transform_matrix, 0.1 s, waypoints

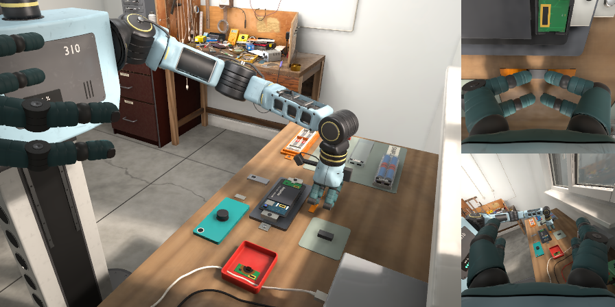R 454 -185 430, 14 98 -11, 94 -17 -28, 112, tips 19 -66 131, 19 66 131, -19 66 131, -19 -66 131. L 561 360 -5, -1 0 -100, -6 100 0, 15, tips 19 15 109, 19 -16 109, -19 -11 107, -19 11 107. Base. Camera 740 -343 531, -48 73 -49, 83 55 1
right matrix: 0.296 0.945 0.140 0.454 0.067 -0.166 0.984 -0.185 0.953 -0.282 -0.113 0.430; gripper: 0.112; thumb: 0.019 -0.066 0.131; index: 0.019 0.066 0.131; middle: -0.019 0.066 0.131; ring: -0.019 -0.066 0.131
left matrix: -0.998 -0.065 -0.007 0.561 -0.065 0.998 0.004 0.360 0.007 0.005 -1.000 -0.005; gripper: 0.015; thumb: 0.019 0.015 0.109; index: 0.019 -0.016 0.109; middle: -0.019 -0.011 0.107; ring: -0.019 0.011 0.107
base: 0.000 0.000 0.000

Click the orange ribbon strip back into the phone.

right matrix: 0.296 0.945 0.140 0.454 0.068 -0.167 0.984 -0.185 0.953 -0.282 -0.113 0.430
left matrix: -0.998 -0.068 -0.004 0.559 -0.068 0.998 0.005 0.357 0.003 0.005 -1.000 0.018; gripper: 0.000; thumb: 0.019 0.011 0.107; index: 0.019 -0.011 0.107; middle: -0.019 -0.012 0.107
